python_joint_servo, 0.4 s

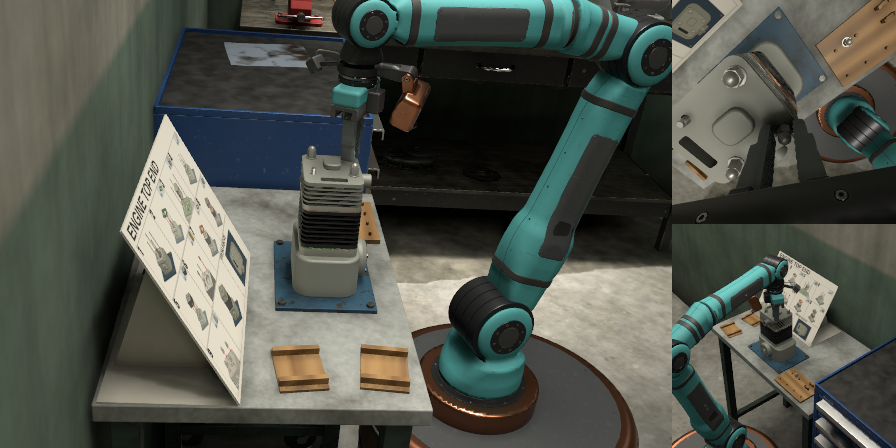R joints -11 -24 113 0 91 -139, 405 70 230, -1 0 -100, -49 -87 0, 19. Camera 665 1305 728, -17 -88 -45, -98 15 9
arm.servo_j([-0.199, -0.412, 1.971, 0.002, 1.586, -2.429])
arm.gripper.move(0.019)

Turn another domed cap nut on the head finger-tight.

arm.servo_j([-0.205, -0.411, 1.971, -0.007, 1.588, -2.632])
arm.gripper.move(0.000)
